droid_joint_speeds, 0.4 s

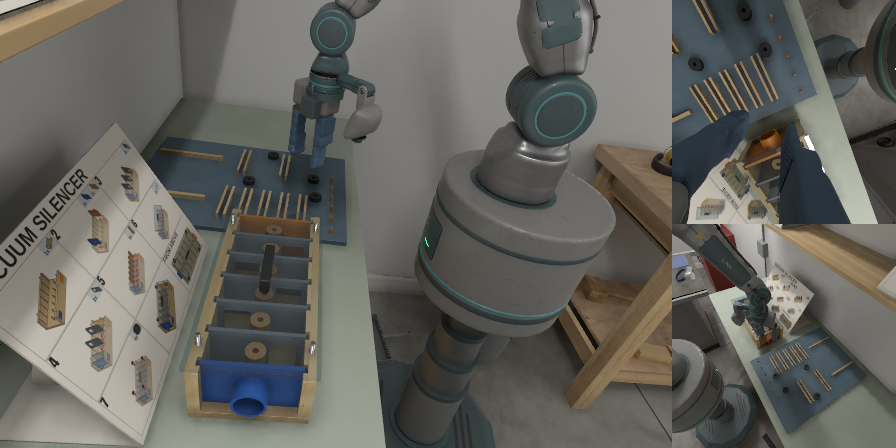R joints -4 20 129 1 30 -53, 434 31 203, 1 1 -100, -83 56 0, 44. Torso joints 320. Base. Camera 353 820 621, 2 -81 -58, -98 -12 14

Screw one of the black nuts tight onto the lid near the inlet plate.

[0.59, 0.21, 0.02, -0.02, -0.21, 0.10, 0.51, 0.000, 0.000, 0.000, 0.000]
